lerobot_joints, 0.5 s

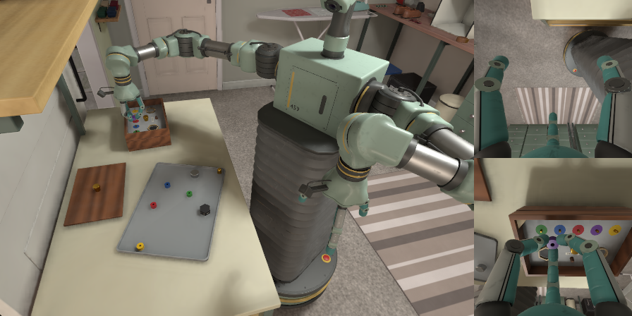R joints 80 78 -80 78 -127 109 -69, 424 -601 122, 0 0 -100, -83 -55 0, 15, tips 0 -16 147, 13 7 147, -14 8 147. L joints 102 60 -82 129 -117 124 -62, 363 268 241, 0 0 -100, 0 -100 0, 142, tips 0 82 147, 71 -41 147, -71 -41 147. Torso joints 391. Base. Camera 802 388 764, -53 -53 -66, -72 69 3
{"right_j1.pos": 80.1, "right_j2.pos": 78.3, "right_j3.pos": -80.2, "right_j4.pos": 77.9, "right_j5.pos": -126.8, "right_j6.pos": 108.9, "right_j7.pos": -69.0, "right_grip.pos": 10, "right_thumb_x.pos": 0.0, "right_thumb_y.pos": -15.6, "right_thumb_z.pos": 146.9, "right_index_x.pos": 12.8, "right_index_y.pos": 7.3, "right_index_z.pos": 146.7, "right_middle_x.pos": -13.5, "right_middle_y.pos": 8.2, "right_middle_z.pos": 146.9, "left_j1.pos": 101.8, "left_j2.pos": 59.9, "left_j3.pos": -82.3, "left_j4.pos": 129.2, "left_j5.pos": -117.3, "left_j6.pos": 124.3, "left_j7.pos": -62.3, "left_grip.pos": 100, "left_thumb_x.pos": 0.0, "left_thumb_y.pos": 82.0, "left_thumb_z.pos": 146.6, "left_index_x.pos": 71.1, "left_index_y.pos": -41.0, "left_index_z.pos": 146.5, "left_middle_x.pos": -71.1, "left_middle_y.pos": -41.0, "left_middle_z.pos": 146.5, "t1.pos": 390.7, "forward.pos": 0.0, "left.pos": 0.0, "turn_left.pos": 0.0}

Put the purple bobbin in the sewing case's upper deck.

{"right_j1.pos": 76.1, "right_j2.pos": 81.6, "right_j3.pos": -80.6, "right_j4.pos": 62.8, "right_j5.pos": -121.6, "right_j6.pos": 102.6, "right_j7.pos": -83.0, "right_grip.pos": 0, "right_thumb_x.pos": 0.0, "right_thumb_y.pos": -5.7, "right_thumb_z.pos": 142.7, "right_index_x.pos": 2.6, "right_index_y.pos": 1.6, "right_index_z.pos": 141.6, "right_middle_x.pos": -1.8, "right_middle_y.pos": -0.9, "right_middle_z.pos": 140.0, "left_j1.pos": 101.8, "left_j2.pos": 59.9, "left_j3.pos": -82.3, "left_j4.pos": 129.1, "left_j5.pos": -117.4, "left_j6.pos": 124.3, "left_j7.pos": -62.4, "left_grip.pos": 100, "left_thumb_x.pos": 0.0, "left_thumb_y.pos": 82.0, "left_thumb_z.pos": 146.6, "left_index_x.pos": 71.1, "left_index_y.pos": -41.0, "left_index_z.pos": 146.5, "left_middle_x.pos": -71.1, "left_middle_y.pos": -41.0, "left_middle_z.pos": 146.5, "t1.pos": 390.7, "forward.pos": -0.1, "left.pos": 0.0, "turn_left.pos": 0.0}
